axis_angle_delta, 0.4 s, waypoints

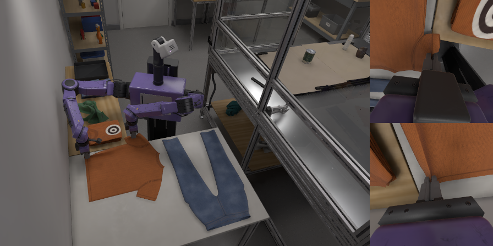R 456 -351 36, -2 -1 -100, 90 43 -2, 5. L 275 -116 66, -2 -1 -100, -90 -43 2, 5. Base. Camera 1378 251 1329, -71 -3 -70, -12 99 7

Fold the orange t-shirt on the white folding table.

right position: 1.7 0.9 0.8; rotation: -0.42 0.91 0.00 9.4; gripper: 0.6
left position: 4.1 1.9 3.2; rotation: -0.41 0.91 0.01 9.6; gripper: 0.6
base: 0.0 0.0 0.0
